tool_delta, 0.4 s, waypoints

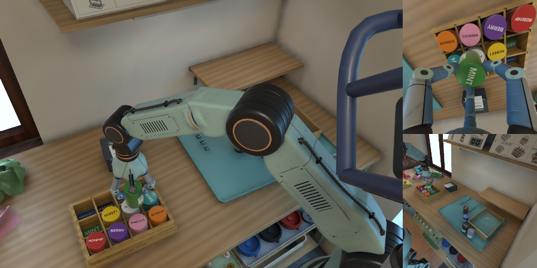R -153 803 572, 0 100 0, -96 0 28, 46, tips 0 -30 145, 29 16 146, -26 16 145. Base. Camera 974, 4 71 71, 100 -5 0

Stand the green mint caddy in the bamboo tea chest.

R594604512500501500486t500529487i463479477m535480478 B500500500
